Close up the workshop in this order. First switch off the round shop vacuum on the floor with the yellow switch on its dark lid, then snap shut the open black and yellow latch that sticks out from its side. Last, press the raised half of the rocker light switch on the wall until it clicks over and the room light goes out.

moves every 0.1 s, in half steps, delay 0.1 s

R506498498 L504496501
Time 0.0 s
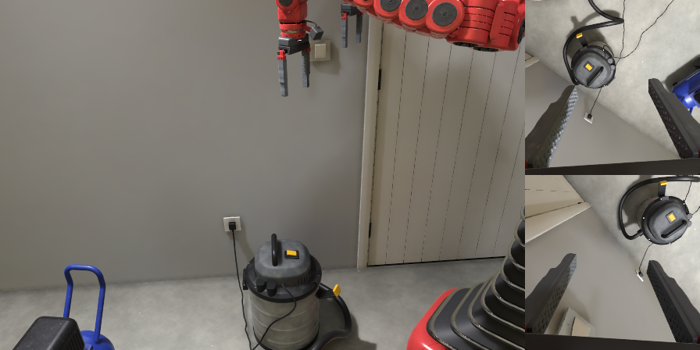C529 R578601661500600500431500428080e624536643 L516601534500600500431500428080e559539511

R504500501 L503498501
R504504501e496504499 L503504501e497506505
R504512501e496512499 L504512501e497512505
R504520499e496522499 L504520501e499524504
R504528499e496530499 L504528499e497532505
R504538499e497538499 L504536499e497540503
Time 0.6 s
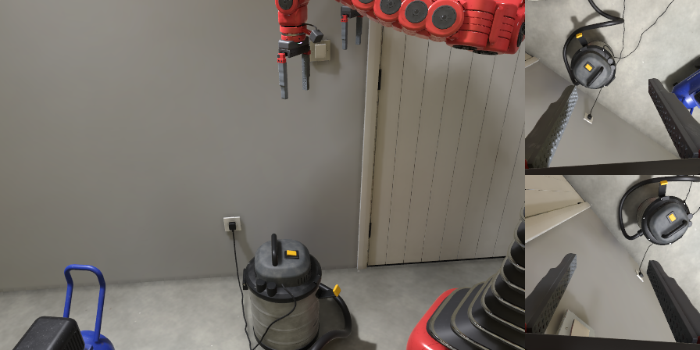C529 R578603661500600500431500428080e624537643 L516604534500600500431500428080e559541511

R504546499e497544499 L504544499e497546503
R504554501e498552501 L504552501e497550505
R506558500e498556501 L503558501e499554504
R506560500e498560501 L504560501e497556505
R506558500e498558501 L504558501e497560505
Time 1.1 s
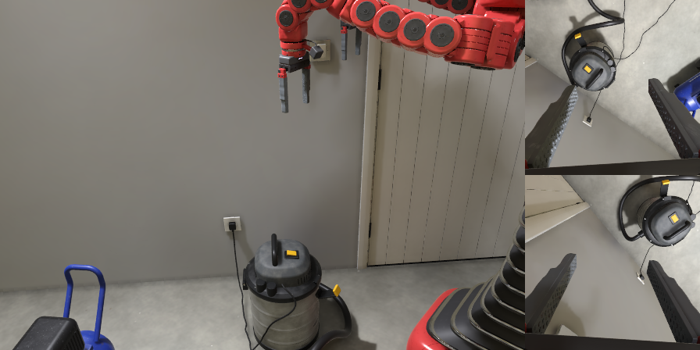C529 R578614661500600500431500428080e624547643 L516614534500600500431500428080e559550511

R504554499e496554499 L504552499e497556505
R504554499e496554499 L504554499e497556505
R504554499e496554499 L504554499e497556505
R504556499e497554499 L504554501e497556505
R504558501e497558499 L504556501e497560503
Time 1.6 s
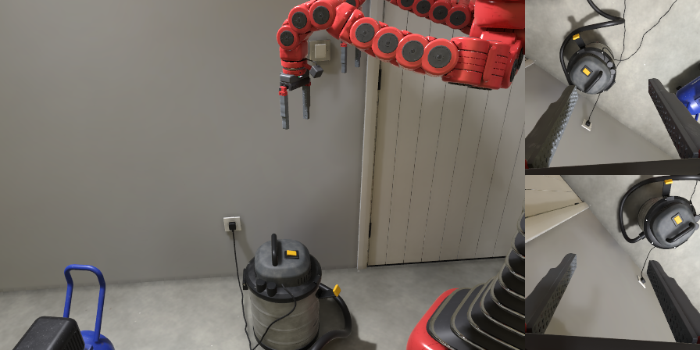C529 R578626661500600500431500428080e624559643 L516626534500600500431500428080e559562511

R504560501e497558499 L504558501e497560503
R504556501e497558499 L504556499e497558503
R504556499e497556499 L502554499e497558503
R504552499e497554499 L504552499e497556503
R506552498e497552499 L504552501e497554505
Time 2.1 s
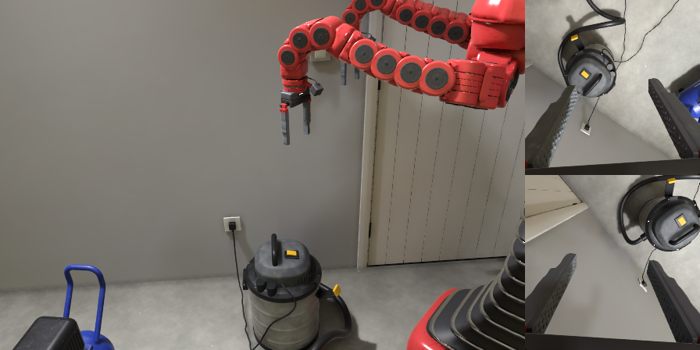C529 R578638661500600500431500428080e624571643 L516638534500600500431500428080e559574511

R504554501e498556501 L504554501e499554504
R504554501e497556499 L502554499e497556503
R504558501e496558499 L502556499e497558503
R504560499e497558499 L502558499e497560503
R504558499e497558499 L504556501e497560503
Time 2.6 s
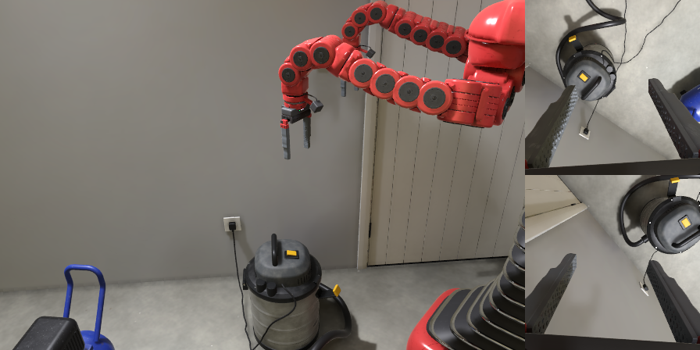C529 R578649661500600500431500428080e624582643 L516650534500600500431500428080e559585511

R504550499e497552499 L504550501e499554503
R504548499e497550499 L504546501e497550503
R504544499e497546499 L502544499e497546503
R504546501e497546499 L502546499e497546503
R504550501e497550499 L502550499e497552503
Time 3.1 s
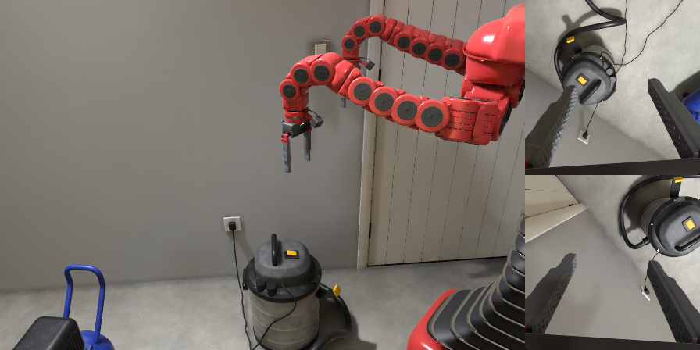C529 R578660661500600500431500428080e624593643 L516660534500600500431500428080e559596511

R504556501e497556499 L504554501e499556503
R504558499e497558499 L504556501e499560503
R504558499e497558499 L504556501e499560503
R504558499e497560499 L502558499e497560503
R504558499e497558499 L502556499e497560503
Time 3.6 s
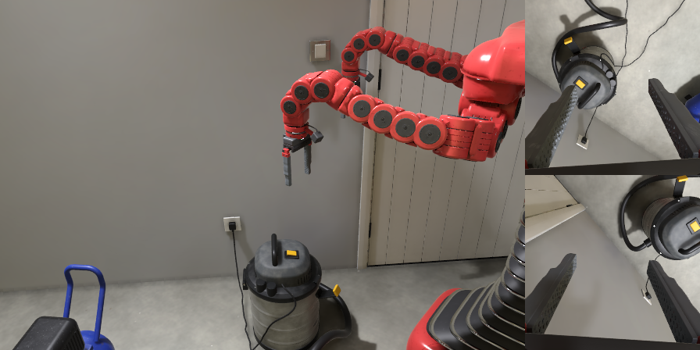C529 R578672661500600500431500428080e624604643 L516672534500600500431500428080e559607511

R504558501e497560499 L503558501e497560503
R504560501e498560501 L504558501e499560503
R504550499e497552499 L504550501e499552503
R504552499e497552499 L504550499e499552503
R504550499e497552499 L502550499e497554503
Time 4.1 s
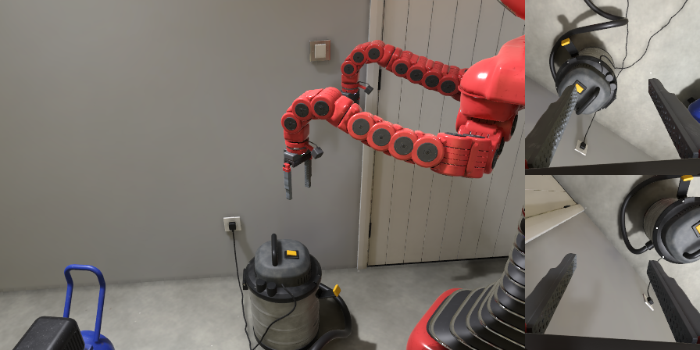C529 R578683661500600500431500428080e624617643 L517684534500600500431500428080e559619511

R504556499e496556499 L502554499e497558503
R503552501e496554499 L503552501e497554503
R502546499e496548499 L503546501e499546504
R502542499e497544499 L502542499e499546503
R504540499e497542499 L502538499e497546503
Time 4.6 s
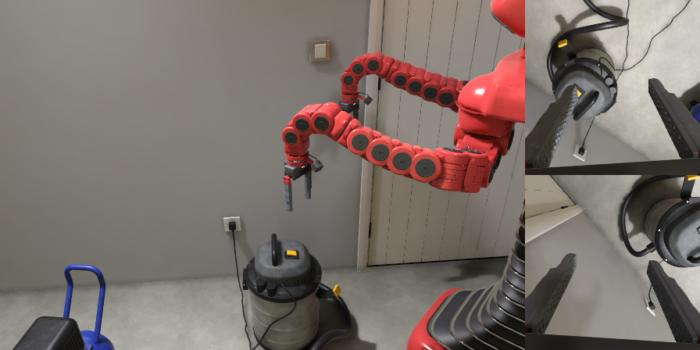C529 R578694661500600500431500428080e623627643 L516694534500600500431500428080e559630511

R504536501e497538499 L504534499e497544503
R504528501 L503528501e497536503
R504520501 L503520501
hold
hold
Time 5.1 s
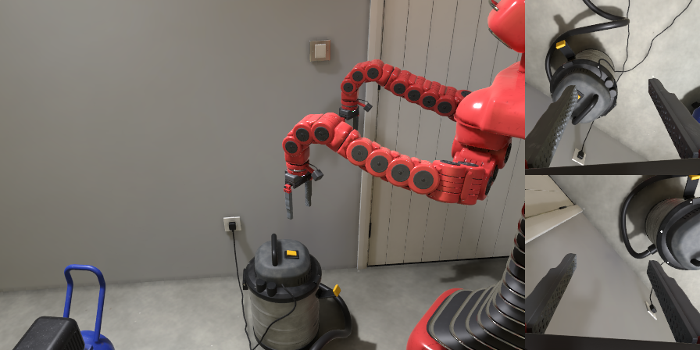C529 R578700661500600500431500428080e623635642 L517701534500600500431500428080e559638511

R502500499
hold
hold
hold
hold
Re496500499 L497510509501500502460e495514510
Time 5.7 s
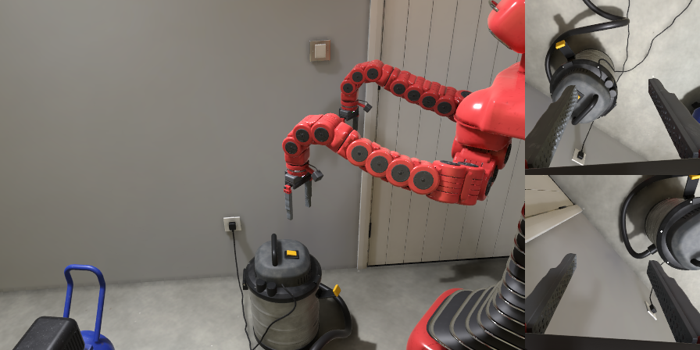C529 R578701661500600500431500428080e623635642 L516701534500600500431500428080e559639511

Re496500499 L488526521501498504460e490530520
Re494500500 L476550544504496505460e486542534
Re494500500 L468572561507494508460e483560545
Re496500499 L467588578508492510460e488564552
Re499500498 L469594586508492512462e493572557
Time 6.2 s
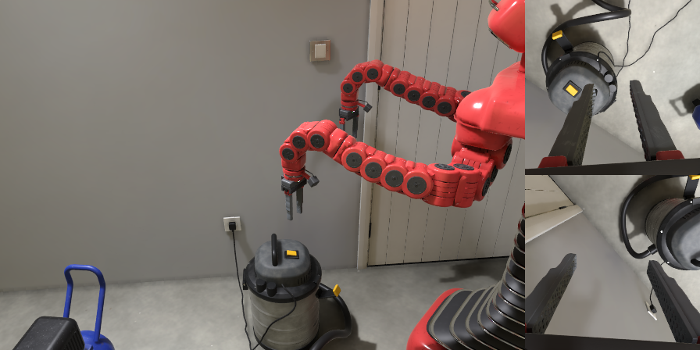C529 R578701661500600500431500428080e623635642 L512710541498600502433500426031e557644515

Re500498500 L479584578508494512500e502584556
L487566563506494513500e510594556
L493554551506494511500e516592554
L495548544505494509500e516582554
L497552547507494508500e516578556
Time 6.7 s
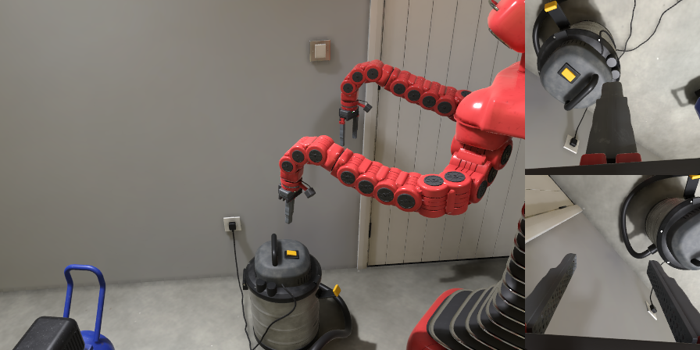C529 R578701661500600500431500428080e623635642 L508725555491599507436499423000e557661526

L499566559508492510500e526588572
L501578573508492512500e539596586
L507594586509490514500e550606601
L509602592509490516500e558610607
L515610592509490516500e567616608
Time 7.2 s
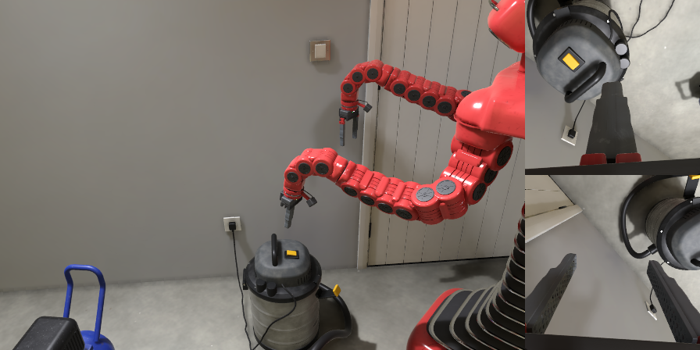C529 R578701661500600500431500428080e623635642 L507740569484598512440500420000e563678540

L521612588509490516500e567618600
L526616586508490516500
R504498499 L528614584508490516500
L528610579507490515500
L527602569509492514500
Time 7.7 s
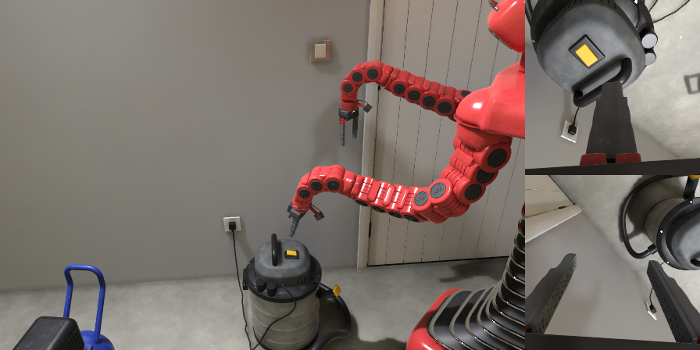C529 R578701661500600500431500428080e623635642 L511763586474595516446500416000e575700558

R504498499 L523582558508494510500
L518564541505496509500
L510536524
hold
hold
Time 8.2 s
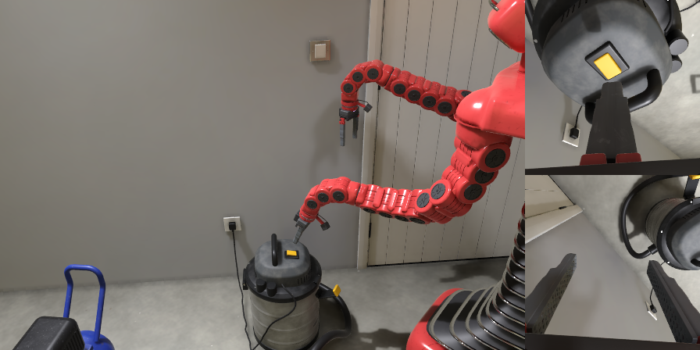C529 R578701661500600500431500428080e623635642 L515778596468593518449499414000e582710563

L501496502503500501500
hold
hold
L489506506
L477516514
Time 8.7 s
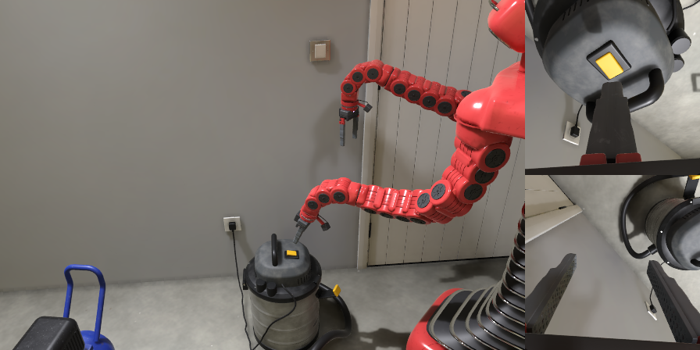C529 R578701661500600500431500428080e623635642 L515778596468593519449500414000e583711563

L463534521
L459550522e413478480
L463562516e412474489
L472562509
R504498501 L484550501
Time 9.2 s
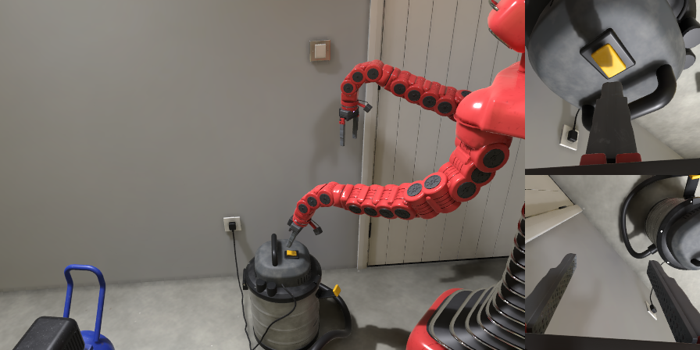C529 R578701661500600500431500428080e624635642 L508787601468593518449499414000e570708560

L491534499
L499524496
R504498499 L499518498
hold
L505506496
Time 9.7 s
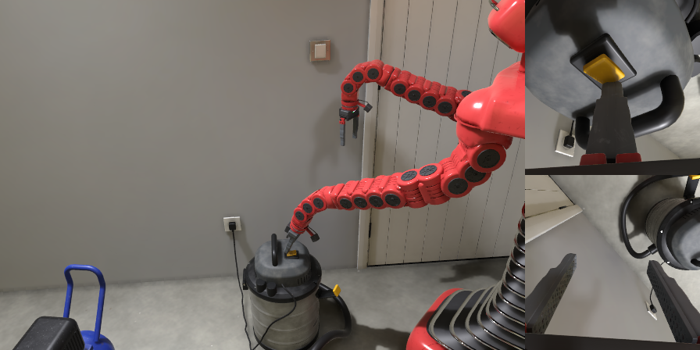C529 R578701661500600500431500428080e624635642 L506794601467593519449500414000e563705562

L509494495
L516480492499500498500
L537464484498500494500e507466464
L553446476497498492500e503446459
L578448462495498485500e503426453
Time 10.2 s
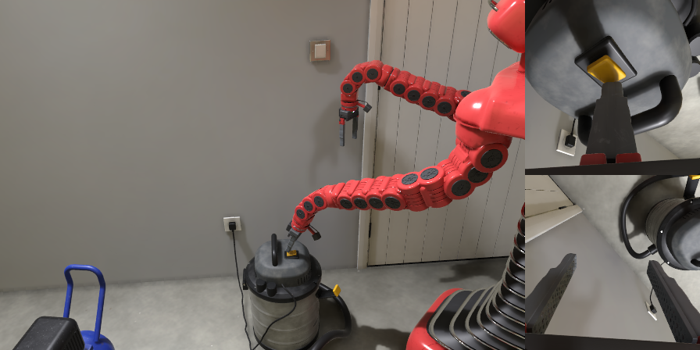C529 R578701661500600500431500428080e623635642 L508791600468593519449500414000e563703560

L599456450492498475500e500414460
L618478438487498466500e498416473
L631500432484498459500e496432493
L633520431484496457500e495450510
L629536437484496459500e494474521
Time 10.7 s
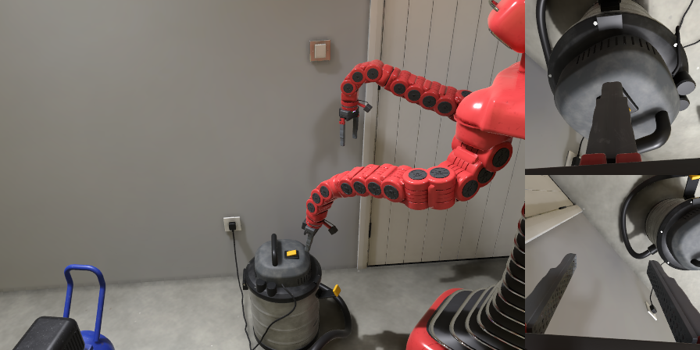C529 R578701661500600500431500428080e623635642 L529786590485598512451504413000e564686553

R504498501 L620550442487496468500e502496525
L613564446e516518516
R504498501 L601578448494498489500e520540508
R504498499 L587588457e520560502
L576596462e514578498
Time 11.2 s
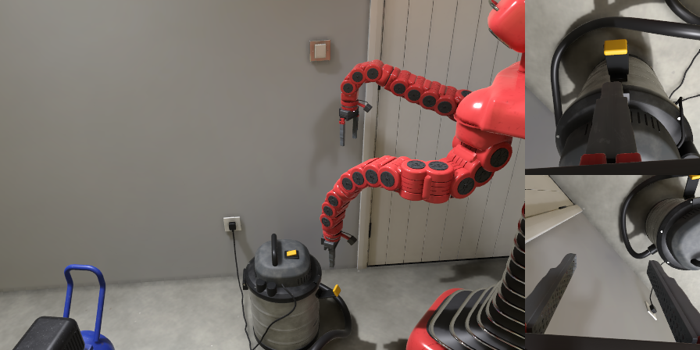C529 R578701661500600500431500428080e623635642 L552799578502600506454506411000e566685555

L562598471e512586492
L550588479e511582488
L535570484e510572486
L522544489e508548487
hold
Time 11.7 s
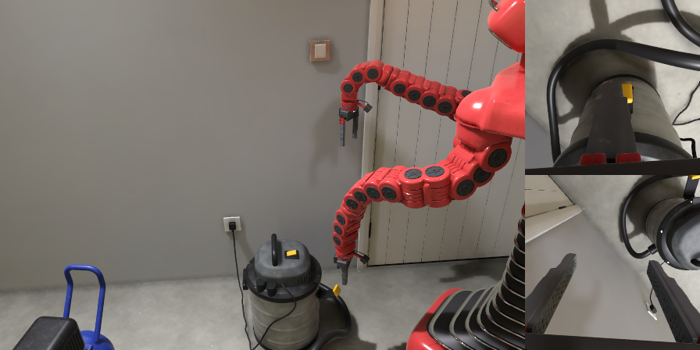C529 R578701661500600500431500428080e623635642 L562817574503600505454506411000e568701553

hold
L502500499
hold
hold
L503516501e507524489
L503534501e511550482
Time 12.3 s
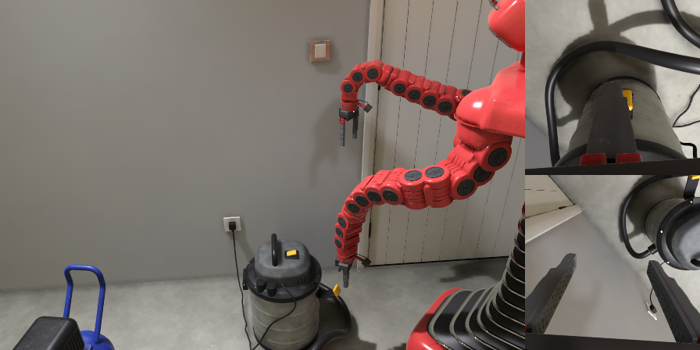C529 R578701661500600500431500428080e623635642 L563819573502600506454506411000e569704552

L501558502
L496572501498500501500
L496580501
L492576501
L482550502
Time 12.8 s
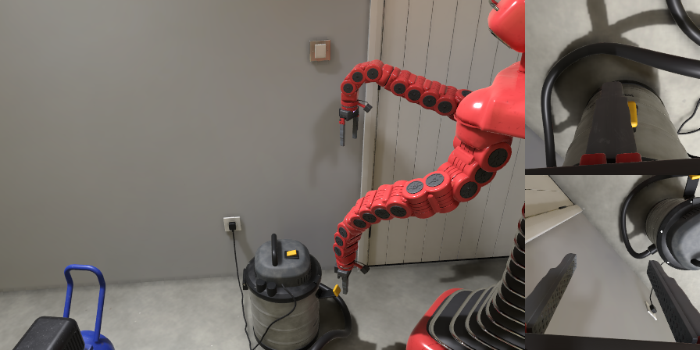C529 R578701661500600500431500428080e623635642 L563830574504600505454506411000e573718549

L474518504
L470486510
L471466516
L471454516
L466450518
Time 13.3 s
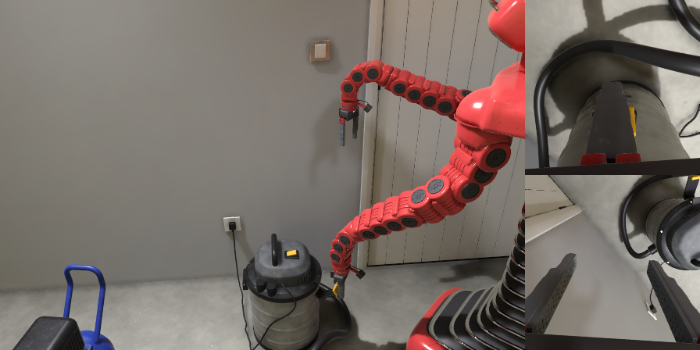C529 R578701661500600500431500428080e623635642 L559834575503600504454505411000e578726549

L464454518
L459454522
L453456524
L453462524500498500500
L451472524
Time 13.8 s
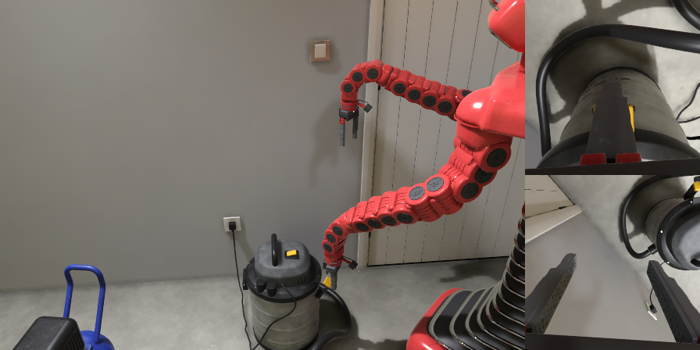C529 R578701661500600500431500428080e623635642 L552825579503600504454505411000e573720551

L455480523498500501500
L463488521
L467488521
R504498499 L476486516501500502500
hold
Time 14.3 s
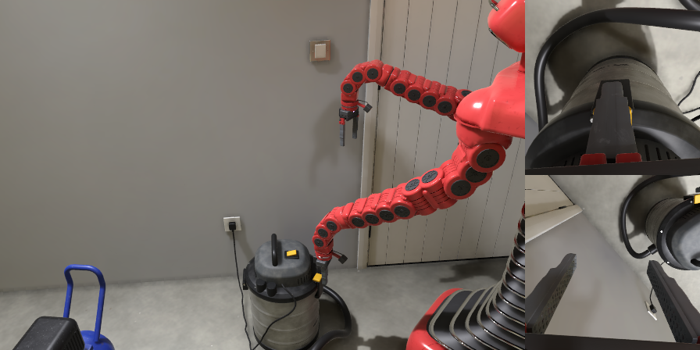C529 R578701661500600500431500428080e623635642 L543822583503600504454505411000e572721559

L493490504
hold
R502498499
hold
R502498499
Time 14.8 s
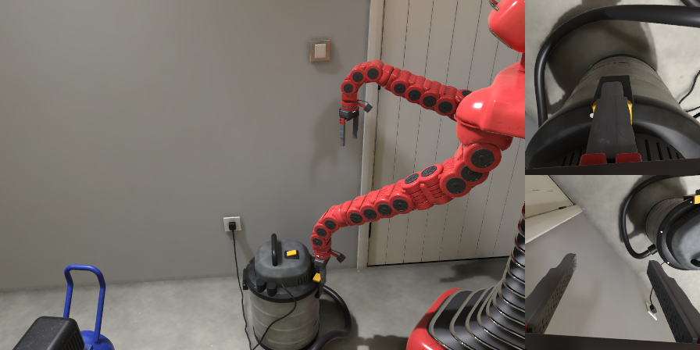C529 R578701661500600500431500428080e624635642 L542822584504600504454505411000e571720561

hold
R500496500503500501460 L500492500
R495492504506502504460 L509490497e489482478
R485486507513504506460 L522484491e480464471
R477478512518506511460e501502485 L541472482e478444465
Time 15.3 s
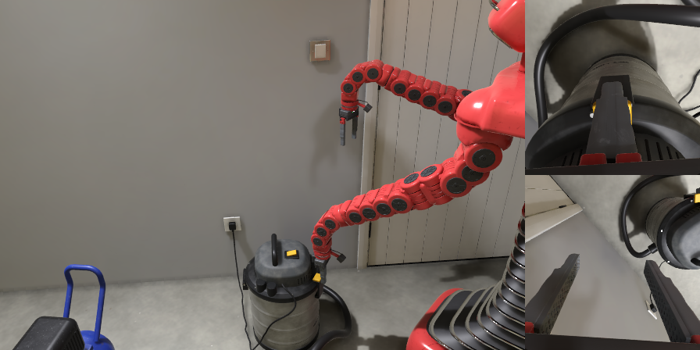C529 R577701661500600501431500428066e623635642 L542822584503600504454505411000e570719560

R470468516526508515460e499512479 L553460474e481428462
R463458523532510519463e498526473 L558438470502500499500e489410461
R458450525537512522500e497522465 L555412469502500499540e496396468
R454442528540514525500e494510462 L542398469499500498540e509390476
R455434530542514524500e493510458 L533398472499502496540e513392494
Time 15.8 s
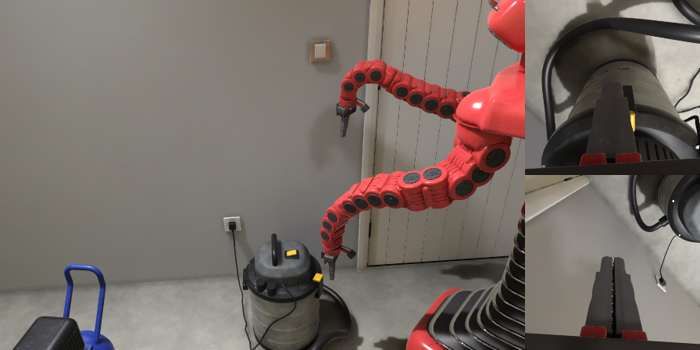C529 R571695665491598519426506433000e624637638 L551813580501600505454505411000e566702554

R458426533542514526500e492508456 L523414480499502496540e511408515
R458420533542512526500e492508456 L516434484499500496540e509422535
R462414531544512525500e489508453 L506454492497500499540e506446538
R466408530544514525500e487508454 L502472493497498499529e501470527
R469402527544514525500e484512451 Le497486516
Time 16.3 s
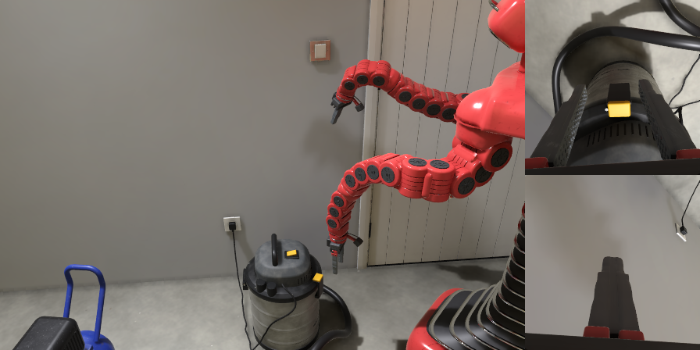C529 R562680672478586547419511442000e622638629 L556797577502600505454506411065e569683557

R473398528544514525500e482508453
R479394526544514525500e481514454
R483392525544514525500e477518451 L501498497e494498513
R488386521544514525500e476518453 Le494502502
R491384518544514525500e474518454 L503498497
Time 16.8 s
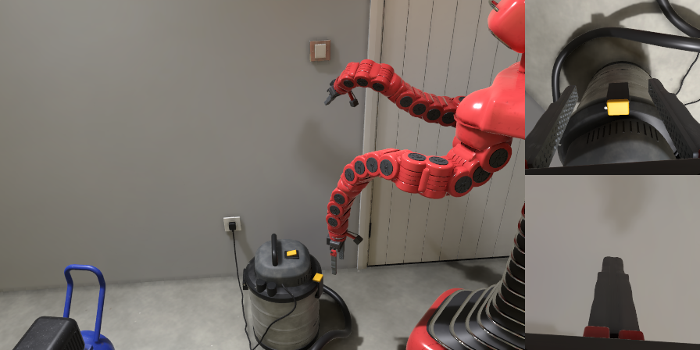C529 R556660677471563572412512454000e619640620 L555795577502600505454505411080e569681559

R496378512544514525500e478512459
R501374510544514525500e481508462 Le500502500
R504372507544514525500e479508463 Le494502502
R507370502546514525500
R512374498544514525500
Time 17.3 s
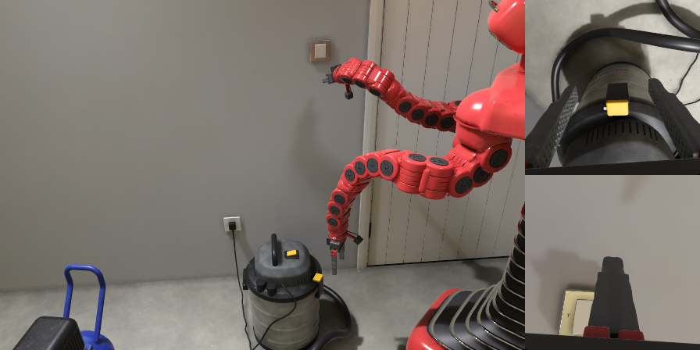C529 R555636680471534589406508466000e615642611 L555796576502600504454505411080e569681559

R517380494544514524500
R517394494537512522500e482506478 Le497502503
R515418493528510516500e481508481 Le496502501
R511446494518506511500e483512487
Re492506494
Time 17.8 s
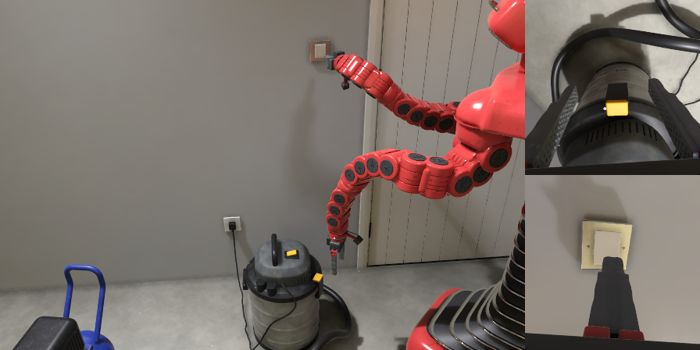C529 R557614679476505597403501476000e612642606 L555796576503600504454505411080e569681559

hold
R504494501
hold
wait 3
R506498500
R506496500
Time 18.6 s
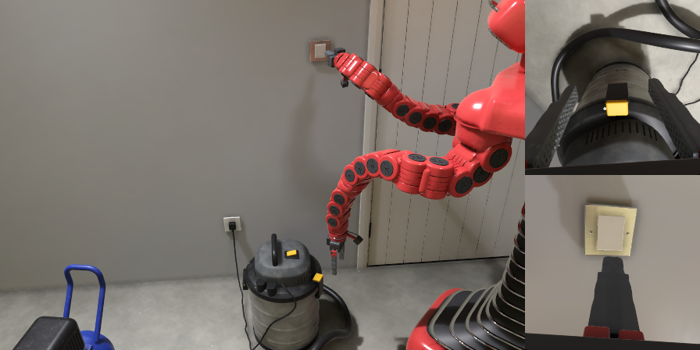C529 R557611679477500597403500477000e611642605 L555796576503600504454505411080e569681558

hold
hold
R504498501
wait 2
R501498515
R494496532
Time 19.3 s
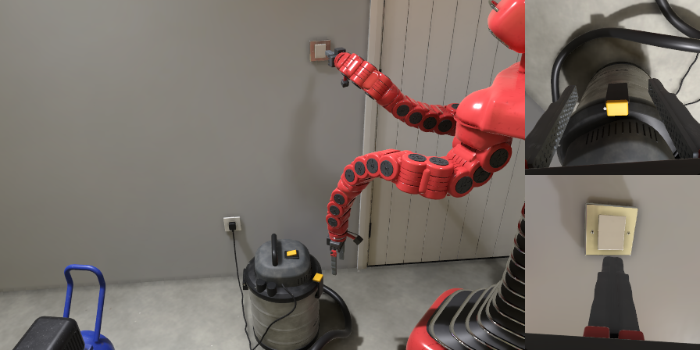C529 R558611679477500597403500477000e611642605 L555796576503600504454505411080e569681558

R485496556
R478494573502500499500
R476494582e480472540
R478494581e477472533
R485498564
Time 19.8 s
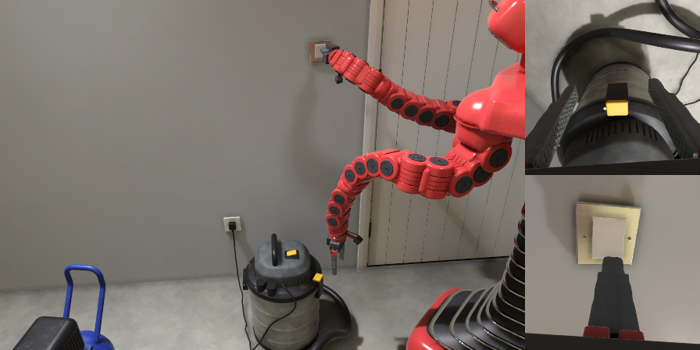C529 R553610691478499598402500478000e609638611 L555796576502600504454505411080e569681558

R490500547
R499498534
R500498525
hold
hold
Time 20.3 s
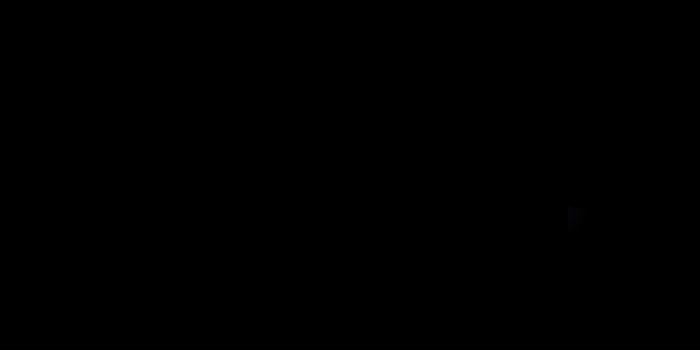C529 R551610700478499597403501478000e607634615 L555795576502600504454505411080e569681559

R503498495
R506496479
R510496453
R516494427501500502540
R524496406501500502540
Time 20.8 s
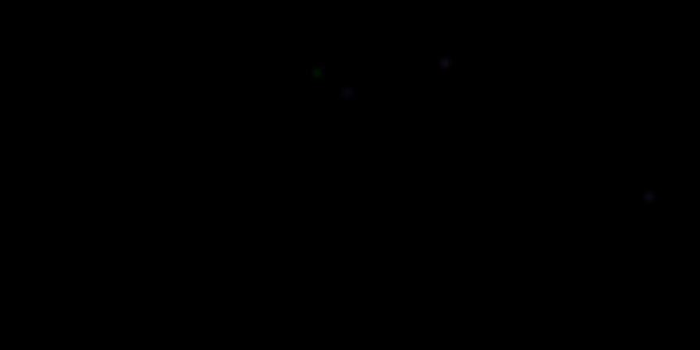C529 R552610696477500597403501477000e607636614 L555796576503600504454505411080e569681559

R528500394500502500540
R531498395500502500540
R529500404500502500540
R526500424498502501540
R519496443498502501533
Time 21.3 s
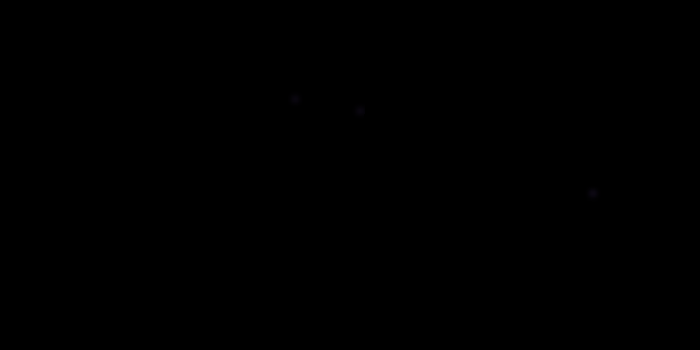C529 R556610676476499597403500476054e607645601 L555796576503600504454505411080e569681559

R515498468
hold
R505500496500502500500
R504498499
hold
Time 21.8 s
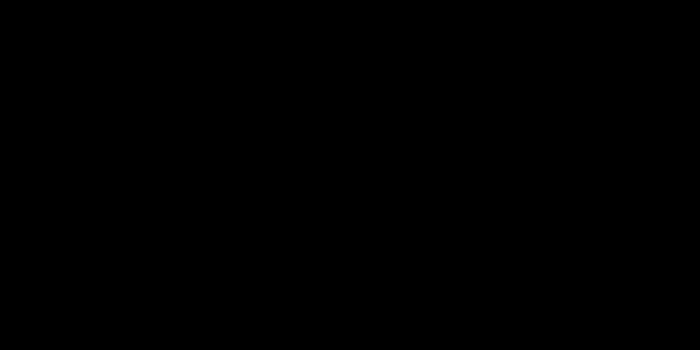C529 R558610671477500597403500477080e607646596 L555796576503600504454505411080e569681559

hold
hold
hold
hold
hold
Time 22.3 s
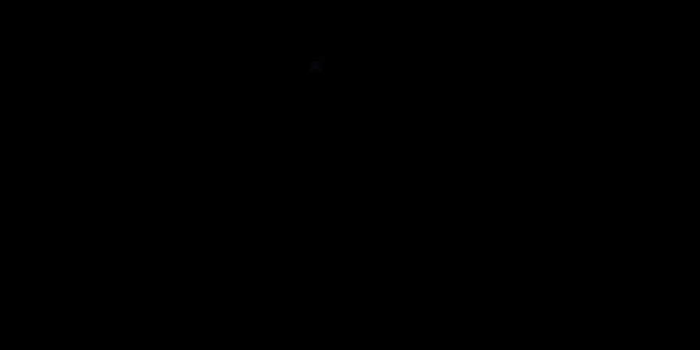C529 R558610670477500597403500477080e607646596 L555796576503600504454505411080e569681559

hold
hold
hold
hold
hold
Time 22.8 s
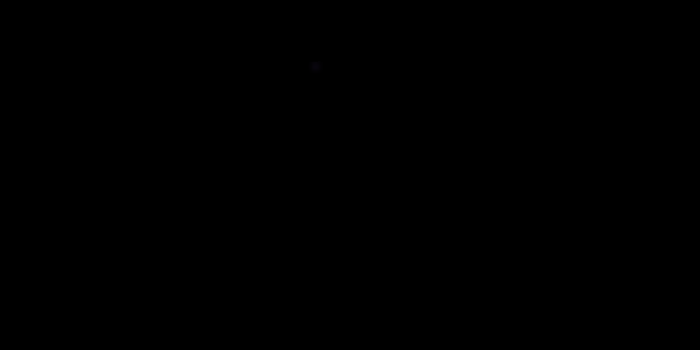C529 R558610670477500597403500477080e607646596 L555796576503600504454505411080e569681559

done
